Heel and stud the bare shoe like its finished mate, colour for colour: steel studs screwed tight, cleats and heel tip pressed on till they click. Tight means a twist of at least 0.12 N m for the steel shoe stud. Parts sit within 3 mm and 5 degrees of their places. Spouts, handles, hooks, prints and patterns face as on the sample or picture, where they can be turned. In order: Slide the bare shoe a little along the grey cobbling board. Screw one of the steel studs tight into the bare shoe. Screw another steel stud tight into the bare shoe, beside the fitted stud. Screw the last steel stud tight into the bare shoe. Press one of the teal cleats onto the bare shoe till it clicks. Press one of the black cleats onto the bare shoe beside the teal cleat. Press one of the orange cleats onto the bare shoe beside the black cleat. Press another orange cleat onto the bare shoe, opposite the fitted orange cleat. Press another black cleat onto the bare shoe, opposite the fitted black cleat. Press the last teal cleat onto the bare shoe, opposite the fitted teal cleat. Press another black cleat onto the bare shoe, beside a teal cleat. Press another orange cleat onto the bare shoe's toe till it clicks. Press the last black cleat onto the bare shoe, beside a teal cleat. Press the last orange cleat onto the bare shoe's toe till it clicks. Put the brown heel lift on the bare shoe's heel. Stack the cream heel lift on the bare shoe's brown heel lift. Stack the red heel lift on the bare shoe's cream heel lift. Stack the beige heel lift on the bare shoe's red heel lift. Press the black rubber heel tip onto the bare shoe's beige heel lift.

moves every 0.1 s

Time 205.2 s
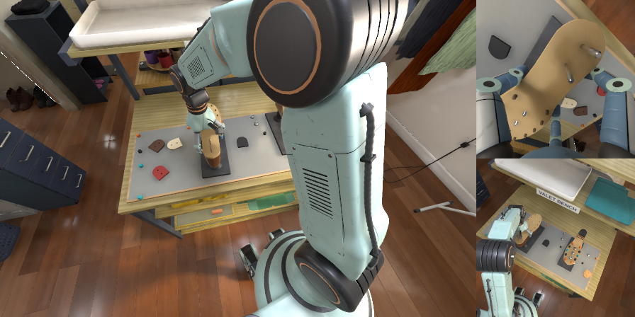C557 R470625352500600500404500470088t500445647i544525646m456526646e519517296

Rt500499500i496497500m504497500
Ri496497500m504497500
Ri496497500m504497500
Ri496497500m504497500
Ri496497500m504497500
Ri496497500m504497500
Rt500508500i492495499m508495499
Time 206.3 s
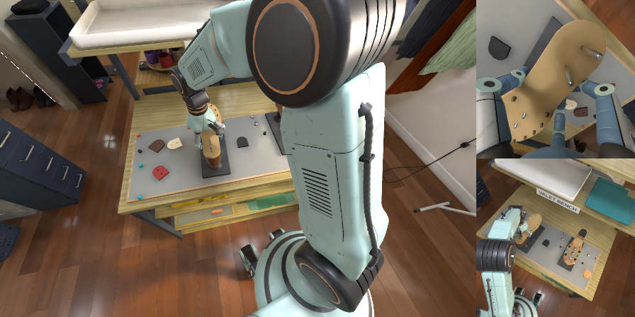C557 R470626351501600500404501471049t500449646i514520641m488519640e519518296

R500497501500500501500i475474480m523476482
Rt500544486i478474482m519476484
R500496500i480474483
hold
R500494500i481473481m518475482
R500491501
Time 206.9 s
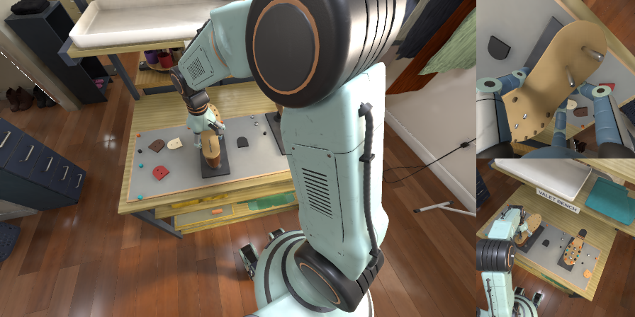C557 R470626351501600500404501471047t500450645i510521641m490519640e519518296

R500489501
R501486501i480473481m519475482
R503486499
R505486496500501501500
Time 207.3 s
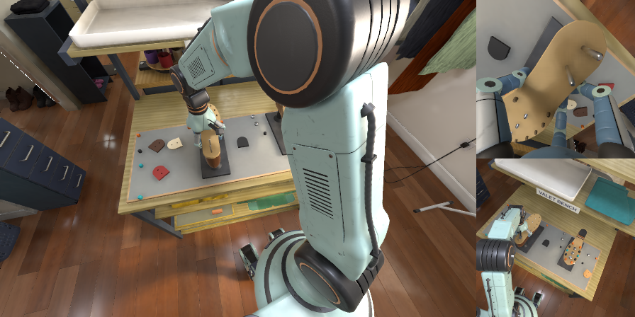C557 R471625351501600499404500471047t500451645i511521641m491520641e520517295

R504486492500502501500
R503486488501503500500
R503486485501504500500
R504486484500504500500
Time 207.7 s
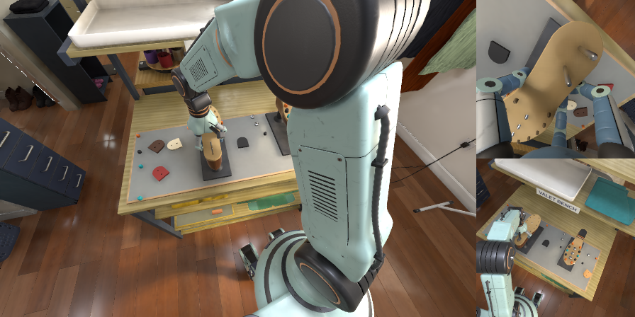C557 R472625347500600500404500473047t500451646i510521641m490520641e522515292

R503487486
R503487489500503500500
R502487492
hold
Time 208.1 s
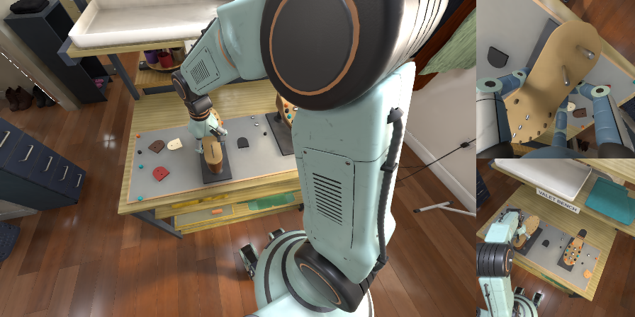C557 R473625344500600499403500475047t500451646i510520642m491521641e522514291

hold
hold
R501489498
R501492498
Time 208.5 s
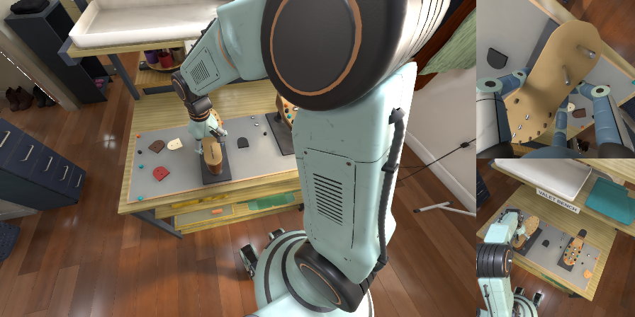C557 R472625344500600499403499475047t500451646i510520642m491521641e522514291

R501495498
R502497499
R503498499
R503499500
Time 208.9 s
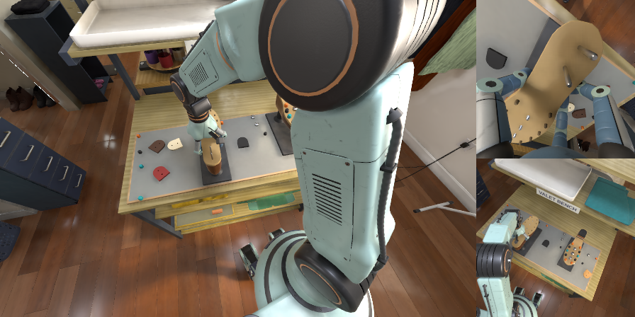C557 R472626344500600500403500475047t500452645i510521642m492522641e522514291

R503499500
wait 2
R502498500t500522496i487487492m511486492
R500497499t500499500i499500500m501500500
Rt500498500i502501500m498501500
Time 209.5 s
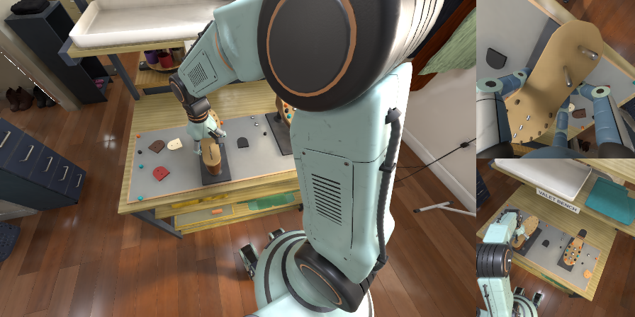C557 R471626344500600500403500475049t500451646i510522642m492523641e521515291

Rt500496500i504501500m496501500
Rt500491500i517506502m482504503
Rt500477500i538514503m457510504
Rt500475500i551515500m444517500
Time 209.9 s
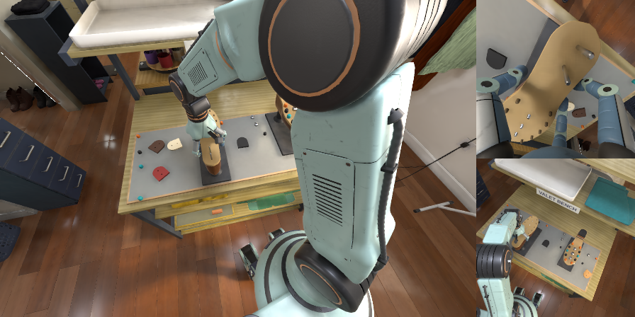C557 R471625344500600500403500476077t500439646i527529645m475529644e521514291

Rt500486500i533508501m449517495
Rt500500501i514500500m463511491
R500500500t500508501m494497500
Rm512491505
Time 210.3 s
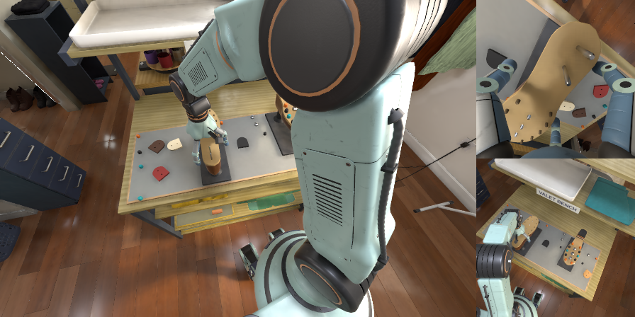C557 R471625344500600499403500476136t500428647i559535646m424543640e521514291

Rm517491506
Ri500499500m513493504
Rm510494503
Rm508494502
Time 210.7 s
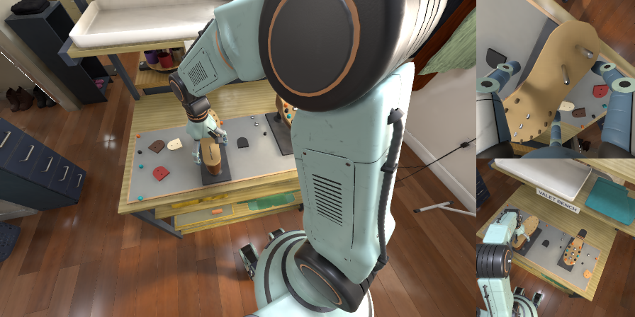C557 R471625344500600500403500476122t500432647i559534646m439537646e522514291

hold
Rm505494501
R501498500
R501490500m503495501
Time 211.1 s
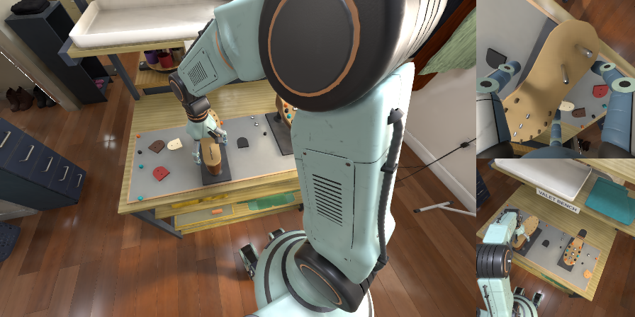C557 R471625343500600499403500476119t500432647i559534646m443535647e522514291

R501481500m502495501
R501473501m500495501
R500472501m498496501
R500482500m497499500
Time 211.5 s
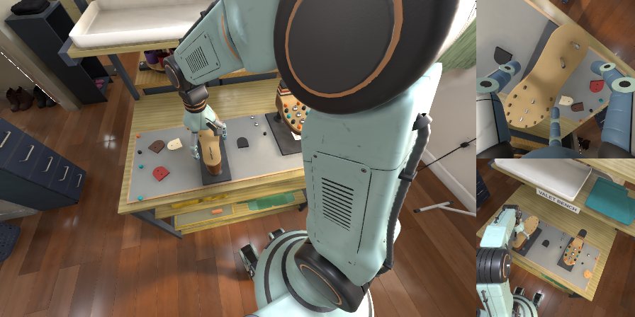C557 R471615344500600499403500476117t500432647i559534646m444530648e524512288

Rm497503499
hold
Rm498503499
R501498501t500508499i493496500m505498499
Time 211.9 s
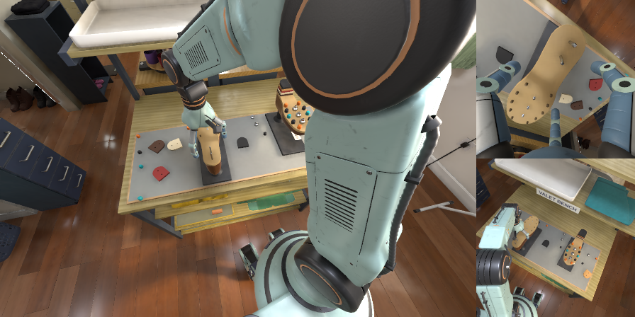C557 R471613343500600499403500476120t500432647i559534646m442533647e525512287

R504490502t500513500i489494501m510495500
R510481505i489494500m510494500
R522474511t500507500i489494500m511494500
R535472517500501500500i490494500m510494500
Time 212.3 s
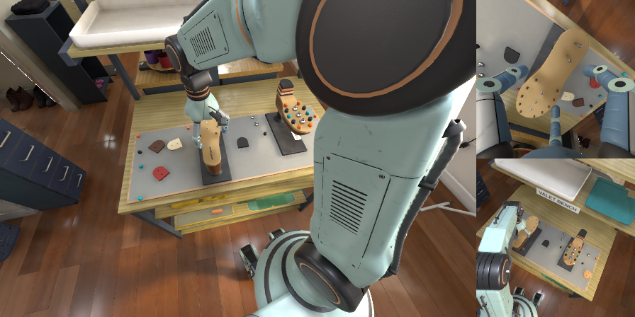C557 R476606346500600499403499476094t500445647i547527646m452527647e529510285

R545476523t500503500i489494500m510494500
R550482526500501499500t500506500i490494500m510494500
R551489528t500508500i490494500m510494500
R552494529500501499500t500510500i490494500m511494500
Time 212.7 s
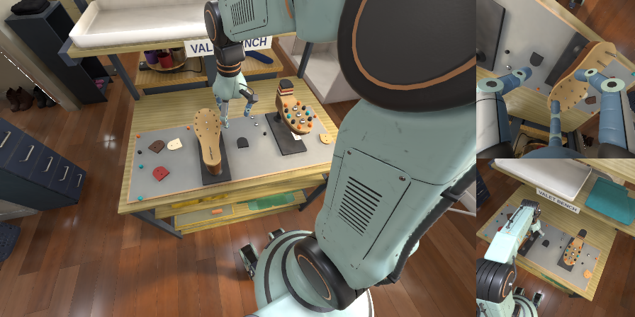C557 R497598357499600499403499477071t500451647i535520647m464520647e535508284

R554497529t500512500i490494500m511494500
R554500528t500512500i490494500m511494500
R553501529501501499500t500512500i496497500m505497500
R553501529t500512500i495497500m505497500
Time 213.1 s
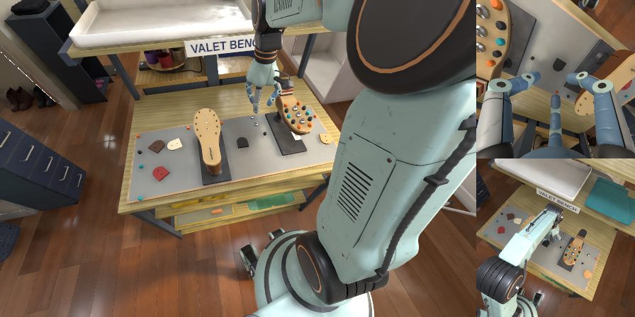C557 R520597370499600499402499479044t500466647i524514647m476514647e539510289

R554501529500501499500t500503499i495497498m505497498
R554500528t500510496i483490493m517490493
R554501528500501499500t500504499i496498499m505497499
R554503529t500513496i488493494m512493494
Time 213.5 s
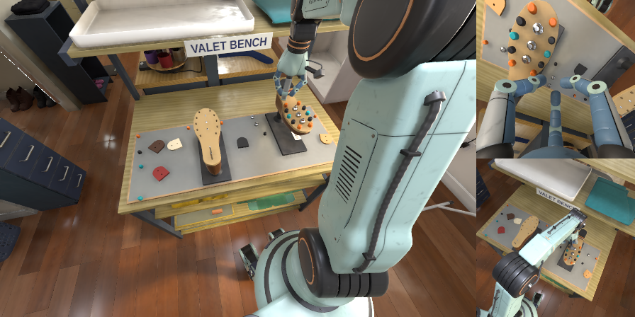C557 R544597383499600499402499480020t500476644i513508643m487507643e544514299

R552506529t500500502i507504503m492505503
R552510529501501499500t500503499i497498499m502499499
R549517529t500495503i509505505m490506505
R546525529i506504503m494504503
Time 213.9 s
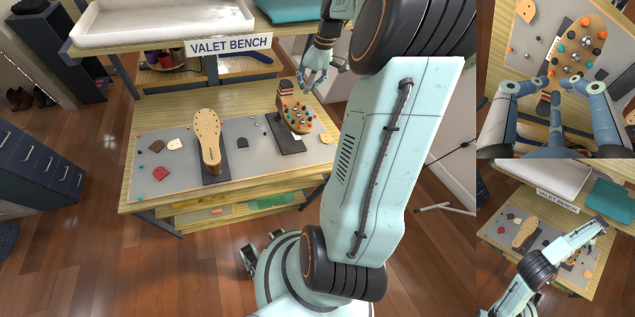C557 R564600394499600499402499481019t500480644i514508644m486508644e552522312

R541534528500501499500
R534542526
R524550523
R516554520501501500500m499500500
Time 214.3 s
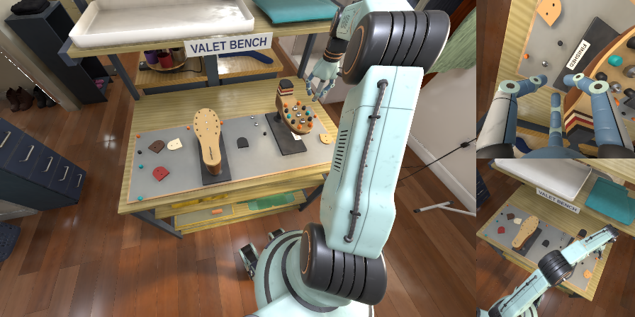C557 R582619406500600499402499482031t500476647i520512647m480512647e561536325

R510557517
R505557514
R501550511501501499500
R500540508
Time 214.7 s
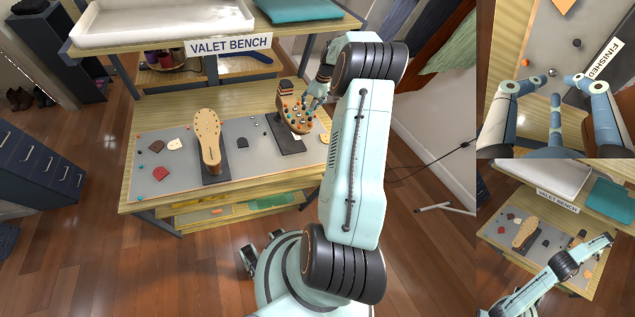C557 R585643413500600499401499483031t500476647i520512647m479512647e564550335

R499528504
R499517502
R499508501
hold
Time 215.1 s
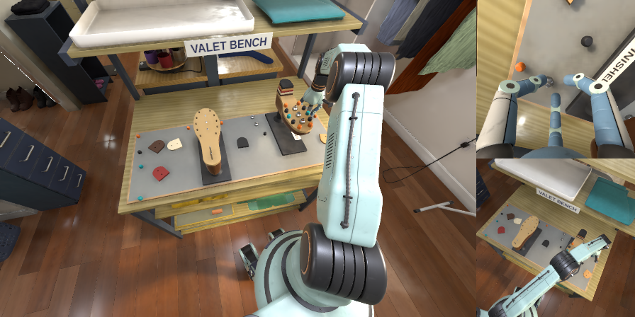C557 R585651414500600499401500483031t500476647i520512647m479512647e564554337

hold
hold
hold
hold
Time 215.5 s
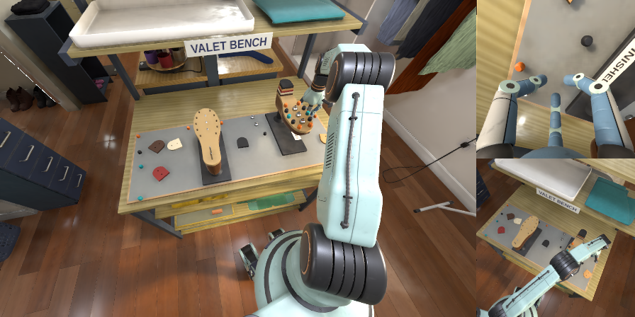C557 R585651414500600500401500483031t500476647i520512647m479512647e564554337

hold
hold
R501494498
R501487495
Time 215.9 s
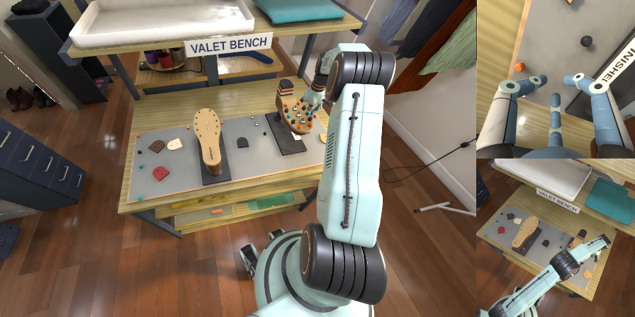C557 R585650414500600500401500483031t500476647i520512647m479512647e564554337

R502480491
R502478488
R502481491
R501487495
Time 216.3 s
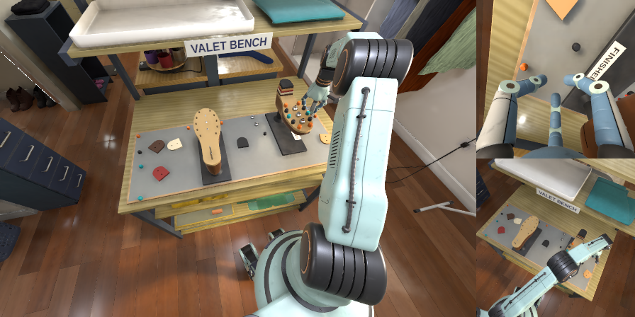C557 R586642410500600500401500483031t500476647i520512647m479512647e564546333

R501494498
hold
hold
hold
hold
